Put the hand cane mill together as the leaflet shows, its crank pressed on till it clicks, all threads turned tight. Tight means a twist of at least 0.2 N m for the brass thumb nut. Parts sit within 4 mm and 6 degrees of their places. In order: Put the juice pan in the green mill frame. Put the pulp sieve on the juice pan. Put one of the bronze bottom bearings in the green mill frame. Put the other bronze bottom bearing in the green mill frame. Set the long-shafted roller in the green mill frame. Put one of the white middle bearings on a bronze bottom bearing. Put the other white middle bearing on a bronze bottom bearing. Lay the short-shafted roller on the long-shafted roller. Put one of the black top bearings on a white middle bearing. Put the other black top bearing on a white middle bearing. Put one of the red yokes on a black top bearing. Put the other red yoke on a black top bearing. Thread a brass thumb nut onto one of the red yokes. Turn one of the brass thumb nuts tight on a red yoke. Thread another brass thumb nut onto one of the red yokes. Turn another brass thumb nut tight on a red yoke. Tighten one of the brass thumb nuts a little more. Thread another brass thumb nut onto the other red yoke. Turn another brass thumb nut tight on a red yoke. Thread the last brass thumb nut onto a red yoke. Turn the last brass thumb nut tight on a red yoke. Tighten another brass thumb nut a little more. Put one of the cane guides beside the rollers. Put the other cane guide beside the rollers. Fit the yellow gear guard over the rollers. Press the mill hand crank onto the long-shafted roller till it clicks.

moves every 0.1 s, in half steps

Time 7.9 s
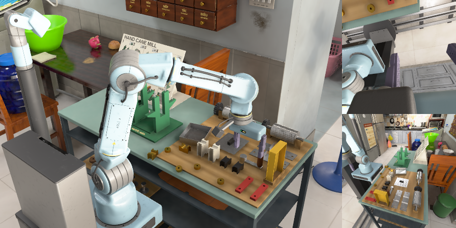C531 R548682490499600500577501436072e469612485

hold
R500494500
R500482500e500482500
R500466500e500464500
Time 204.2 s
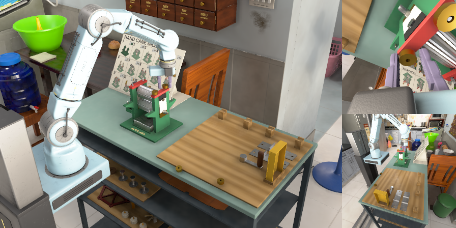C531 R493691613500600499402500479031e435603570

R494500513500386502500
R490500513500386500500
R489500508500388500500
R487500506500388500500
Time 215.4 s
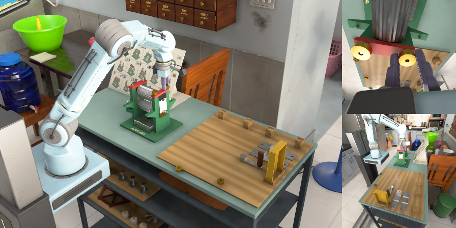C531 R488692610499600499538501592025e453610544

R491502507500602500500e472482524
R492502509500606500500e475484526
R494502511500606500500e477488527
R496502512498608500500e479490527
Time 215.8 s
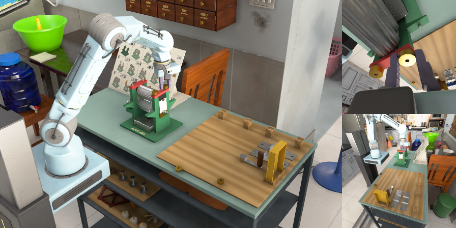C531 R487692611499600499593501537025e447606549

R498502512498608500500e481492527
R500502512500608500500e483492528
R502502511500606500500e486494526
R504502511500606500500e488496524
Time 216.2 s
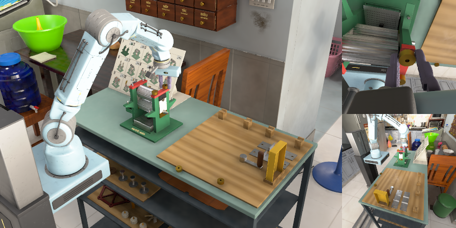C531 R487692614499600499591500459025e443604555

R505502509500610500500e488498524
R507502507500610500500e490500525
R507502505500608500500e490500523
R510502504500608500500e492500523
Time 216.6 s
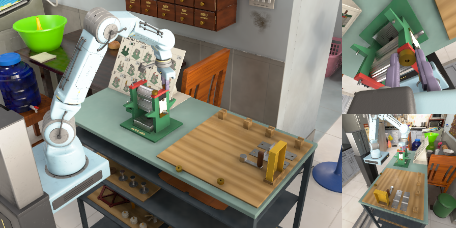C531 R489692615500600499532499405025e441604560

R510502502500608500500e492500521
R510502500500612500500e491500519
R509502497500612500500e491500519
R509502495500612500500
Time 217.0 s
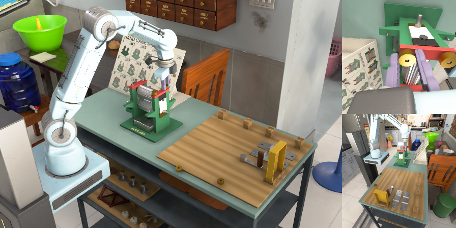C531 R491692615500600499451499413025e439604564

R507502493500614500500
R506502491500614500500
R504502490500612500500
R500502490500610500500
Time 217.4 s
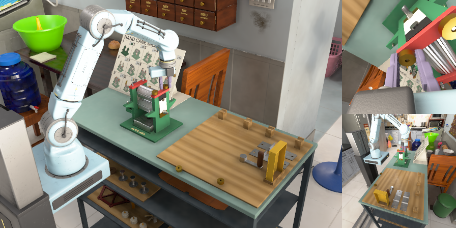C531 R493692613499600499402499480025e436603568

R498502489500608500500
R495502491500608500500e487496508
R493502491500606500500e487496506
R491502492500606500500e482494509
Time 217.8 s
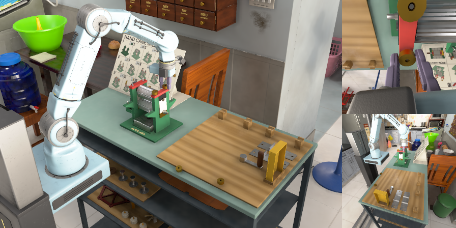C531 R492692611499600499413500549025e433603571

R491502494500608498500e480496511
R490502496500588498500
R494502499500544500500
R498502502500510500500
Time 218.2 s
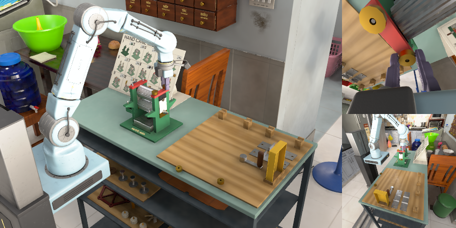C531 R491691609500600499456500590025e430602572

hold
hold
R500502502500500500510
R500502502500500500507
hold
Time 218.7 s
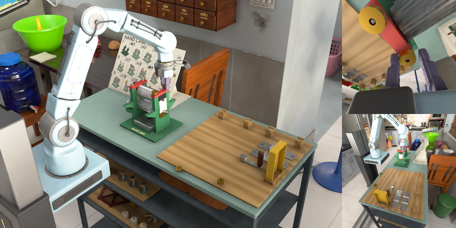C531 R491692609500600499456501590030e429602572

hold
R502500502500478500500
R505500505500434500500
R511502508500402500500
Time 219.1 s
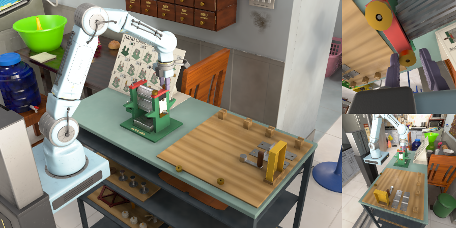C531 R491692610500600499438501579032e430602572

R511502510500392500500
R508500511500392502500
R504500513500390502500
R502500514500388500500e523504485
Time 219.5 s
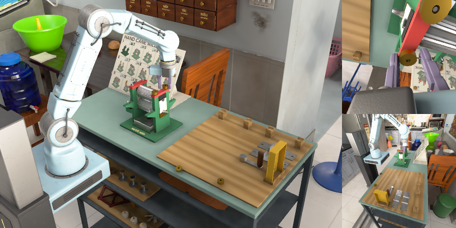C531 R493692612499600499400499509032e435603570

R498500514500386500500e519504483
R496500513500388500500e516504486
R492502513500386500500e514504486
R490500511500386500500
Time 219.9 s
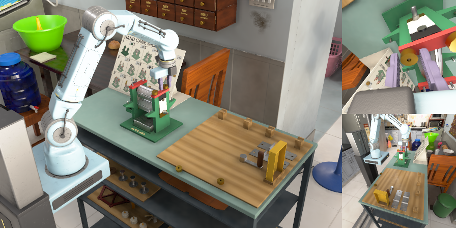C531 R492692615499600499421499438032e438604566

R487500506500388500500
R485500506500386500500
R486500502500388500500
R486500500500388500500
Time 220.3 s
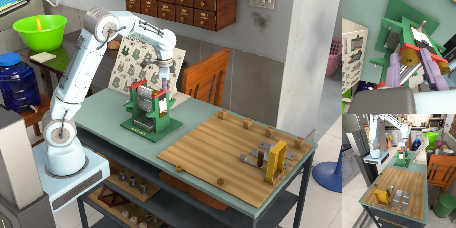C531 R489692616499600499506499400032e440604563

R487500496500390500500e510500475
R487500492500392500500e513500472
R489500490500392500500e510500473
R492500489500394500500e508500475
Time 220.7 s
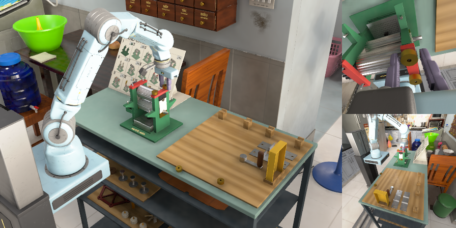C531 R486692615499600499578500437032e442604558

R494500487500392500500e510502473
R498500486500392500500e513504472
R500500486500392500500e515506472
R502500486500392500500e517508472
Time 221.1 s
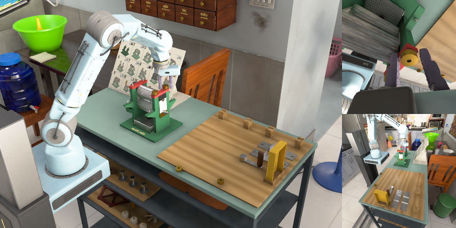C531 R486692612499600499599501513032e445605552

R504500487500392500500e519510471
R508500489500392500500e523512471
R510500491500396500500
R511500494500396500500
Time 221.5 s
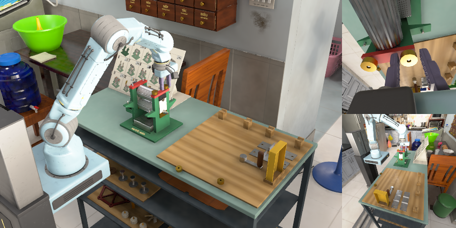C531 R487692610500600499559501581032e450608546

R513500494500398500500
R512500498500396502500e534524475
R512502502500396502500e557544463
R513502504500398500500e575566453
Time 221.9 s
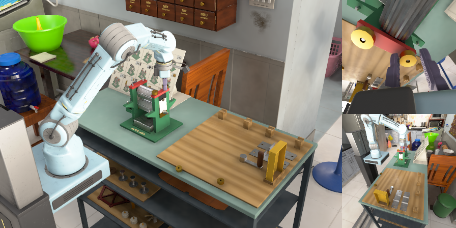C531 R489692609499600498494501600032e458614540

R510500504502436500500e554552466
R504500503500476500500e522522487
hold
hold
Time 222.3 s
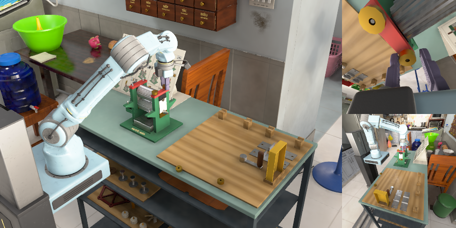C531 R491692610500600499457501590032e465620536

R498500500500506502468
R496500501500518500500
R494500501500550500500
R490500500500582500500
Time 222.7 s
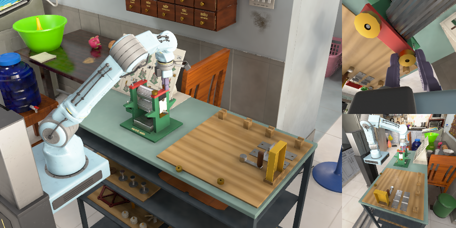C531 R490692610500600499467501594025e464619536

R488502502500598500500e455458529
R487502504500604500500e443450539
R489502506500602500500
R491502507500602500500
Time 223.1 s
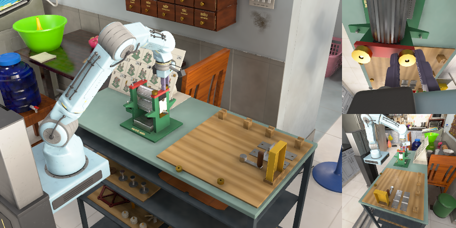C531 R488692610499600499539501592024e454611543

R490502509500604500500
R492502511500608500500
R494502511500606500500
R496502512500606500500e482490525
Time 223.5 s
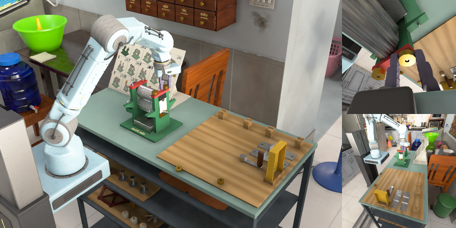C531 R487692612499600499596501528024e448607549

R498502512498608500500e486494526
R500502512498606500500e485494528
R502502511500610500500e485494528
R504502511500610500500e488496526
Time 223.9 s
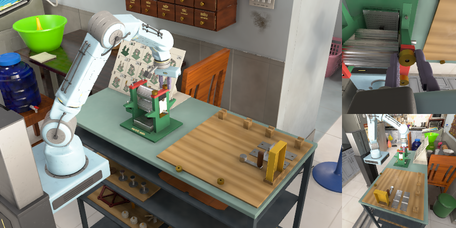C531 R487692614500600499586500449024e445605554

R507502509500608500500
R507502507500608500500
R509502506500608500500
R510502502500610500500
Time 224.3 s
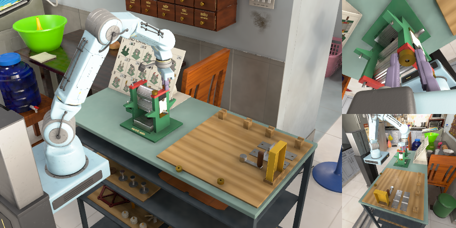C531 R489692615500600499522499402024e442605560

R510502500500612500500e493500517
R509502497500614500500
R509502495500614500500
R507502493500612500500
